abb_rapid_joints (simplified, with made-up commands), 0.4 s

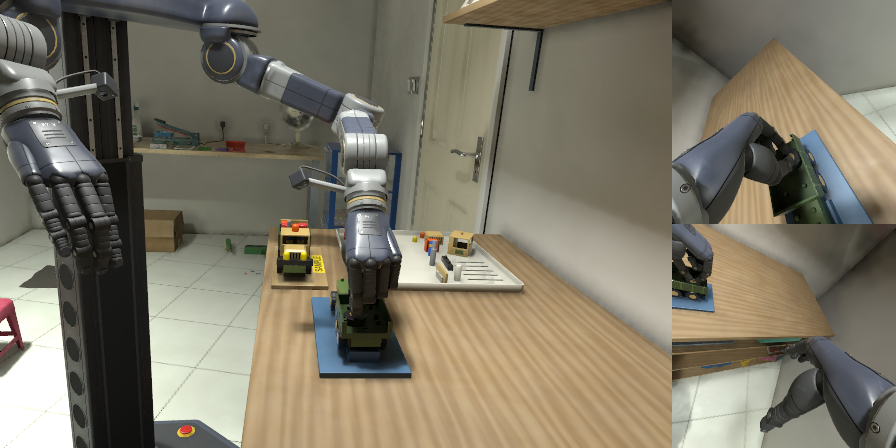R joints 80 40 -66 128 40 -97 16, 397 -288 203, 0 0 -100, 100 0 0, 96, tips 15 -12 123, 21 106 124, 4 106 125, -13 107 122, -28 104 102. L joints 25 68 -92 73 68 -44 3, 569 13 84, 1 -1 -100, -68 73 -1, 0, tips 15 -38 122, 16 -56 124, 6 -43 74, -10 -40 66, -22 -39 59. Torso joints 633. Base. Camera 928 -539 387, -57 78 -27, 80 60 6
T_ROB_R: MoveAbsJ [79.9,39.9,-66.1,127.9,39.9,-97.5,16.1], v10, fine, tool0;
T_ROB_R: g_MoveTo 96.0;
T_ROB_R: Set_thumb [14.9,-12.0,123.1];
T_ROB_R: Set_index [21.1,105.6,124.2];
T_ROB_R: Set_middle [3.9,106.3,125.3];
T_ROB_R: Set_ring [-12.6,106.7,121.6];
T_ROB_R: Set_little [-28.2,104.4,102.2];
T_ROB_L: MoveAbsJ [25.1,68.4,-92.0,72.6,68.2,-44.3,2.8], v10, fine, tool0;
T_ROB_L: g_MoveTo 0.0;
T_ROB_L: Set_thumb [15.4,-38.0,122.4];
T_ROB_L: Set_index [16.4,-56.1,123.6];
T_ROB_L: Set_middle [6.0,-43.4,74.4];
T_ROB_L: Set_ring [-10.1,-39.9,66.4];
T_ROB_L: Set_little [-21.7,-39.4,59.3];
Set_torso [632.7];
Set_base [0.0,0.0,0.0];

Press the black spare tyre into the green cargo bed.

T_ROB_R: MoveAbsJ [79.3,40.5,-65.6,127.6,40.3,-97.6,16.4], v10, fine, tool0;
T_ROB_L: MoveAbsJ [25.1,67.6,-92.4,71.9,67.9,-44.3,2.4], v20, fine, tool0;
T_ROB_L: Set_thumb [16.3,-46.7,119.4];
T_ROB_L: Set_index [17.3,-48.0,120.6];
T_ROB_L: Set_middle [6.0,-43.4,71.4];
T_ROB_L: Set_ring [-10.1,-39.9,63.4];
T_ROB_L: Set_little [-21.1,-39.3,56.4];
Set_torso [630.9];
Set_base [0.1,-0.1,0.0];
